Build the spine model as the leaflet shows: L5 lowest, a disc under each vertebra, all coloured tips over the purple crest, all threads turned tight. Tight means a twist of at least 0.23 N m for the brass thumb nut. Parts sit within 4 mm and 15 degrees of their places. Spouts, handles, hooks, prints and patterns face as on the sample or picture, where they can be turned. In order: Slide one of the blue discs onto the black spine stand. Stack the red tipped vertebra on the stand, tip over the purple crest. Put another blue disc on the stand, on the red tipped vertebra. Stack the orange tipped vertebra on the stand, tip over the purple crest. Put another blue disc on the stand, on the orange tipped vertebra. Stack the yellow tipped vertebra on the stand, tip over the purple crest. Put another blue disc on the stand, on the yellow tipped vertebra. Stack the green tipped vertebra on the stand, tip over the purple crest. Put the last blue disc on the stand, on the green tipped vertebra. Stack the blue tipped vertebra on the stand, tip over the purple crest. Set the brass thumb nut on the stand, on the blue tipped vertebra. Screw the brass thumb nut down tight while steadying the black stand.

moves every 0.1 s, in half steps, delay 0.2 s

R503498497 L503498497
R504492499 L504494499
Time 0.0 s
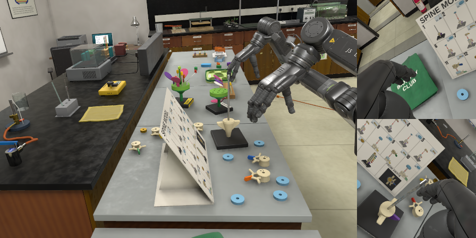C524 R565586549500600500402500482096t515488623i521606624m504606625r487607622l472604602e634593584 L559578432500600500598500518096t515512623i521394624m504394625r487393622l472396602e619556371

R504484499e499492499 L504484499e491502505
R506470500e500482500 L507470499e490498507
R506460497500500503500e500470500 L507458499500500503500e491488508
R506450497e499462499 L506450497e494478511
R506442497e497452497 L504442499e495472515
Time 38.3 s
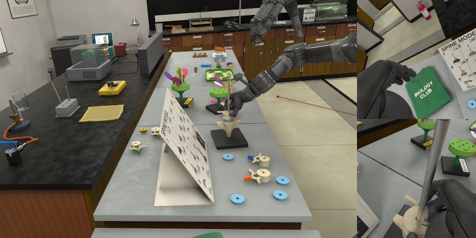C524 R545625543451586489479500598029t516517608i516577607m506545563r490542556l478542551e629573577 L559527433500600500598500518096t515512623i521394624m504394625r487393622l472396602e615525380

R539466504t499496504i499504506m500499504r500500503l500499503
R562462502t499496504m500499506r500499504
R572472474m500500506r501497504l501498506
R566486436500498500500m500500506r500499505l501499503
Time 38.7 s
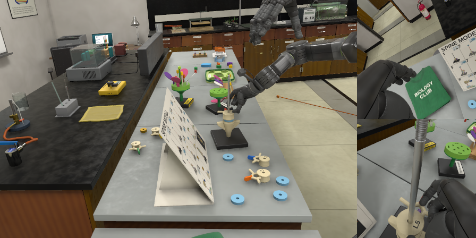C524 R552619544451586489479500598035t515512611i515582613m506544566r490542559l478541553e634568581 L559527433500600500598500518096t515512623i521394624m504394625r487393622l472396602e615525380

R544502407m500500505r500500504l500500503e459532470
R522516397501496499500m500499504r500501503l500500502e439546453
R495534401r500500502
R475550411500496500500r500500502
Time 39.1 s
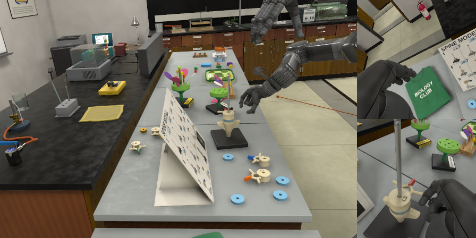C524 R562618528451586489477500597036t515511613i515582613m506544573r490541564l478540557e628573576 L559527433500600500598500518096t515512623i521394624m504394625r487393622l472396602e615525380

R456560432l501500501
R442566450500496500500r500500501
R433570464
R430570469500496500500l500499501e469530449
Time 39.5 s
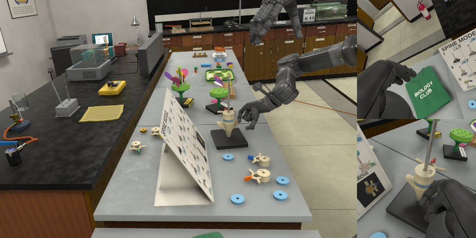C524 R554630513452587488475500597036t515511613i515582613m506543574r490541566l479540559e618585564 L559527432500600500598500518096t515512623i521394624m504394625r487393622l472396602e615525381

R440570468e473528451
R453564467e478526453
R471552472499498501500
R487536480
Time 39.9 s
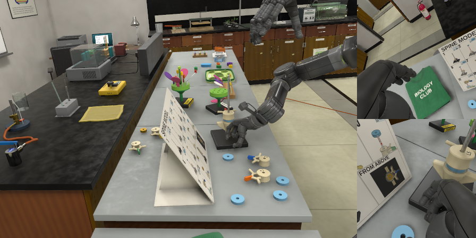C524 R541645507452587487474500597036t515511613i515582613m506543574r490540566l479539560e612591553 L559527433500600500598500518096t515512623i521394624m504394625r487393622l472396602e615525381

R499518490
hold
hold
R501496499
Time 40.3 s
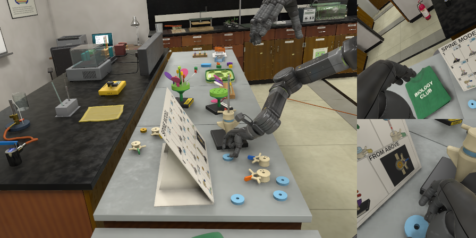C524 R539650504452587486473500596036t515511613i515582613m506543574r490540566l479539560e612594550 L559527433500600500598500518096t515512623i521394624m504394625r487393622l472396602e615524381

hold
R500504497t500502500i500498500
R501516499t500506499i500495499m500500499r500500499l500500499
R503526497t500502500i500499500m500500501r500499500l501500500
R504528499t501504499i501496499m500500499r500500499l500500499
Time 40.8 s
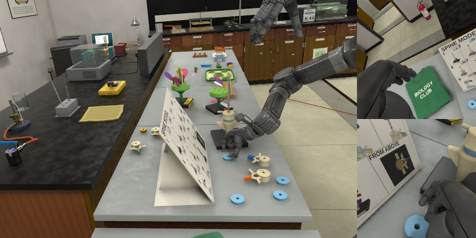C524 R539652504452587486473500596033t515514612i515580613m506543574r490540566l479539559e612594549 L559527433500600500598500518096t515512623i521394624m504394625r487393622l472396602e615524381

R503520497t501507498i501493498m500500497r500500497l501500497
R501508499t500508498i501492498
R501500499t499495499i499505500m500500502r500500502l500500502
R503498500t499492499i499508499r500500502l500500502
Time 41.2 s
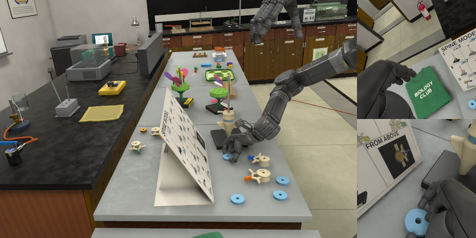C524 R539657504452586486473500596023t516520611i516574611m507543571r490540563l479539557e612596548 L559527433500600500598500518096t515512623i521394624m504394625r487393622l472396602e615525381

Rt500492499i499508499r500500502
Rt500498499i500502499r500500501l500500501
hold
R501498499t500501500
